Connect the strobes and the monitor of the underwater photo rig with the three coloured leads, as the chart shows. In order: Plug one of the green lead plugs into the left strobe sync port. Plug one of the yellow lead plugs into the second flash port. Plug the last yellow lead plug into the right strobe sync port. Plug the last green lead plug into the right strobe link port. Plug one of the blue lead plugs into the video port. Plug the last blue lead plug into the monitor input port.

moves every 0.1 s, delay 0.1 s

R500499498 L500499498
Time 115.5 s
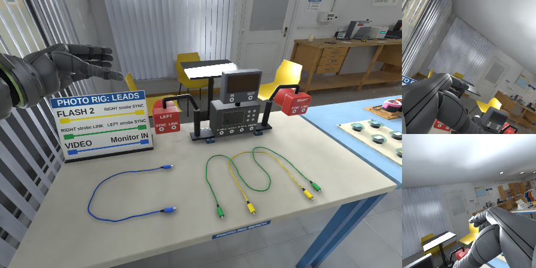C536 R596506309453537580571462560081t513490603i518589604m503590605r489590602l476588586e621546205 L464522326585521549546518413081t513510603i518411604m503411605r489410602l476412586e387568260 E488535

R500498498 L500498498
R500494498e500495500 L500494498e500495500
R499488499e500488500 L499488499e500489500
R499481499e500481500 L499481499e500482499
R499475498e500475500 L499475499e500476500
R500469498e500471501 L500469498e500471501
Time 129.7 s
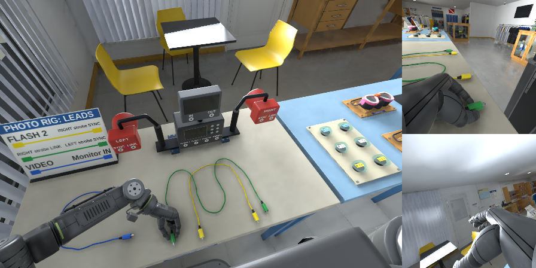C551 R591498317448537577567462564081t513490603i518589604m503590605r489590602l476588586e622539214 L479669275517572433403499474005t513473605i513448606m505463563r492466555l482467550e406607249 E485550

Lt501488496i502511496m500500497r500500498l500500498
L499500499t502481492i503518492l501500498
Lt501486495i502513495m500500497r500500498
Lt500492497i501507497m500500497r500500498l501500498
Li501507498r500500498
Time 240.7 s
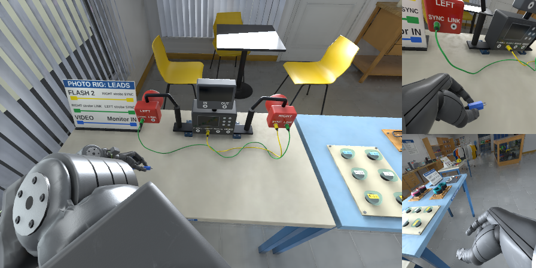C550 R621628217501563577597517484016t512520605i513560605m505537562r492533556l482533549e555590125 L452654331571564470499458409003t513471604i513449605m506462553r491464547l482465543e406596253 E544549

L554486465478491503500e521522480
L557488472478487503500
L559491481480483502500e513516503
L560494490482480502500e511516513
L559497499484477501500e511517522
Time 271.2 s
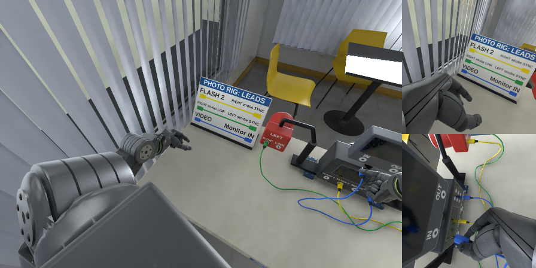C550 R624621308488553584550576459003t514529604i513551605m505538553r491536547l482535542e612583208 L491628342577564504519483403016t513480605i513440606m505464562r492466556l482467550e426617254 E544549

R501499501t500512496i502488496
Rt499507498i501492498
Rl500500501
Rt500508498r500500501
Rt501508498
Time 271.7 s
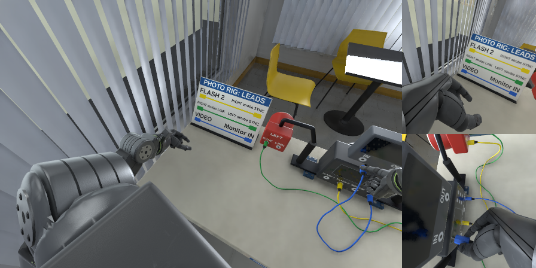C550 R625621310489553584549576458004t513529604i513551606m505538553r491536547l482535542e612583209 L491628342577564504519483403016t513480605i513440606m505464562r492466556l482467550e426617254 E544549

hold
hold
hold
hold
R500499500
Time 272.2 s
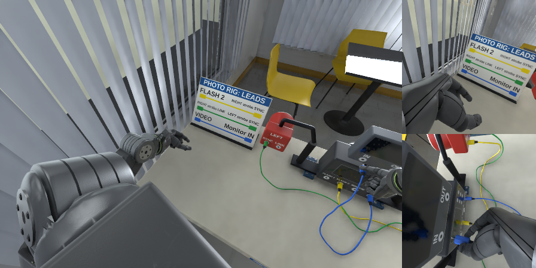C550 R625621310489553584549576458004t513528605i513551606m505538553r492536548l481535543e612583209 L491628342577564504519483403016t513480605i513440606m505464562r492466556l482467550e426617254 E544549

R501500503
R503499506
R505500508501499499500
R506499509
R505499508501499499500
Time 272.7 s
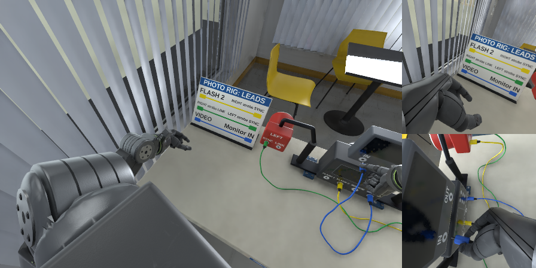C550 R627621312489553584550576459004t513528605i513551606m505538553r492536548l481535543e611583211 L491628342577564504519483403016t513480605i513440606m505464562r492466556l482467550e426617254 E544549

R504499506
R504499506
R503499505
R502499504
hold
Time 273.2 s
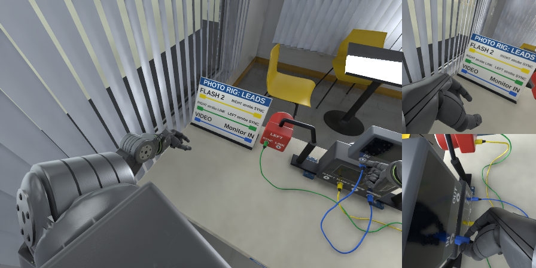C550 R628621315488553584550576459004t512529605i513551606m505538553r492536548l481535543e611583214 L491628342577564504519483403016t513480605i513440606m505464562r492466556l482467550e426617254 E544549

Rt503510497i502489496
Rt503511496i502488495r500500499
Rt504513496i503486495
Rt504515495i503485495
Rt505523491i504477490
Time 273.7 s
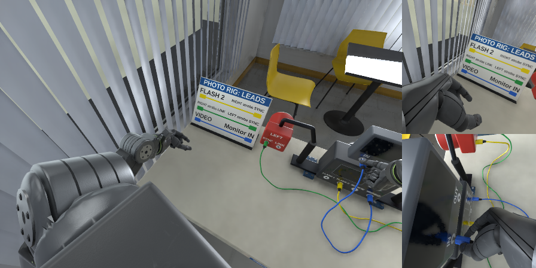C550 R628621315489553584550576459003t512529604i514551605m505538553r492536547l481535543e610583214 L491628343577564504519483403016t513480605i513440606m505464562r492466556l482467550e426617254 E544549

Rt505527488i505472486
R501499501t505527487i505471485
R501499502
R501499503i506472486
R501498504t506527487e500495505
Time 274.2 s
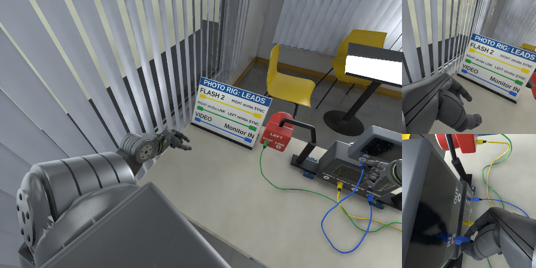C550 R629621316489553584550576459002t512530604i513551605m505538553r492536547l481535543e611582215 L491628343577564504519483403016t513480605i513440606m505464562r492466556l482467550e426617254 E544549

R501498505
hold
hold
hold
R500499505
R500499506
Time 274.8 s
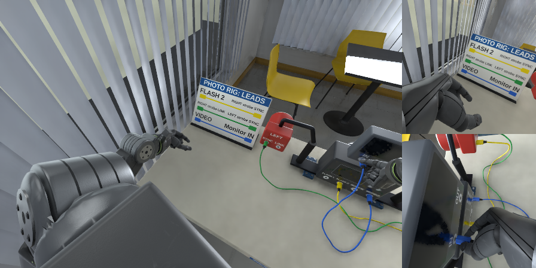C550 R629621316489553584550576459002t512531604i513551605m505538553r492536547l481535543e611582216 L491628343577564504519483403016t513480605i513440606m505464562r492466556l482467550e426617255 E544549

R501499508
R501499509
R502499509
R502499510
Rt508525488i506471485
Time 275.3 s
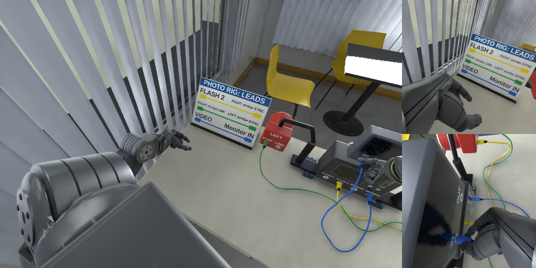C549 R629621318489553584550576459001t511531604i513552606m505538553r492536547l481535543e610581218 L491628343577564504519483403016t513480605i513440606m505464562r492466556l482467550e427617255 E544549

Rt505526487
hold
hold
hold
R498499502
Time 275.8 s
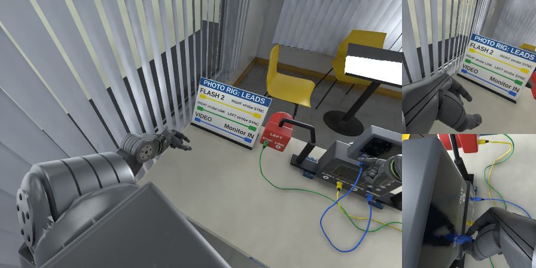C549 R630621318489553584550576459001t509533603i513553606m505538553r492536547l481535543e610581219 L491628343577564504519483403016t513480605i513440606m505464562r492466556l482467550e426617255 E544549

R497500499
R496500497
R496500496
hold
hold
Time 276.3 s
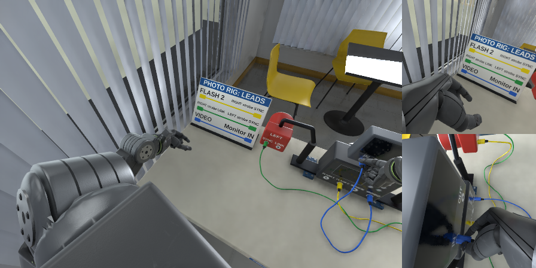C550 R629621317489553584550576459001t511532603i513553606m505538553r492536547l481535543e610582215 L491628342577564504519483403016t513480605i513440606m505464562r492466556l482467550e426617254 E544549

hold
Rt503520491i504477490
Rt501507498i501492498
Rt500499500i500501500
Rt500499500i500501500
Rt500498500i500501500
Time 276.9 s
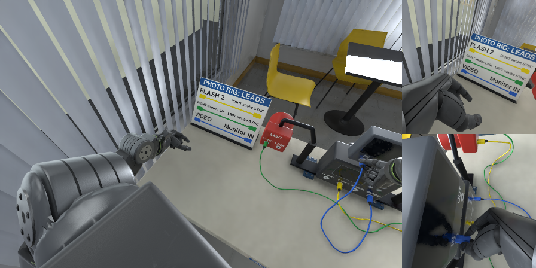C550 R629621316489553584550576459003t512531604i513554606m505538553r492536547l481535543e610582215 L491628342577564504519483403016t513480605i513440606m505464562r492466556l482467550e426617253 E544549

Rt500498500i500501500
Rt500493500i500504499m500500501r500499501l500499501
Rt500491500i499506499m500499504r500498503
Ri499504499m500500505r500499505l500499502
Ri500501500m500500505l501498503
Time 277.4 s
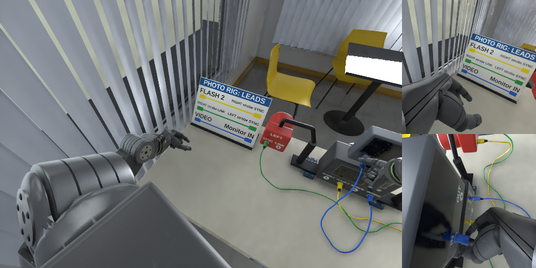C550 R628621316489553584550576459014t512523604i513560605m505537555r492534549l481534544e610582215 L491628342577564504519483403016t513480605i513440606m505464562r492466556l482467550e426617254 E544549

R500499498i500499500m500500505r500500502l501499504
R500495492m500499503r500500502
R501491483500500499500t501499501i500499500m500499503l500500502
R500486469500498497500r500500502
R498484458500495494500r500500502l500500501
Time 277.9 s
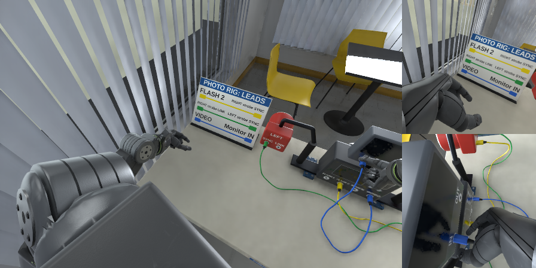C550 R629619313489553584551576459016t512520604i513560605m505537561r492534553l482533548e612581210 L491628342577564504519483403016t513480605i513440606m505464562r492466556l482467550e426617254 E544549

R494486451501490489500l500500501
R490490450501486484500e511492445
R487495453501483481500
R484499456500481479500
R482502459500480479500
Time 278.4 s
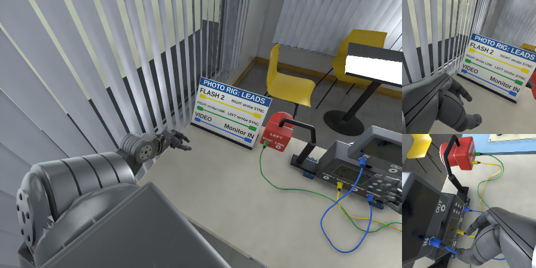C550 R625615295486554583570564469016t513519605i513560605m505536562r492534555l482533550e616579189 L491628342577564504518483403016t513480605i513440606m505464562r492466556l482467550e426617254 E544549

R481504459500480478500
R481505459500481478500
R480505458500481479500
R480504458501483481500
R481503458501485484500
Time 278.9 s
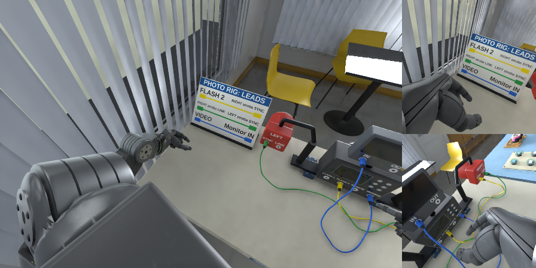C550 R619617279482560578591541489016t513519605i513560605m505536562r492534555l482533550e614577173 L491628342577564504518483403016t513480605i513440606m505464562r492466556l482467550e426617254 E544549

R485502464501490489500
R489500472500494493500
R493499484500497497500
hold
hold
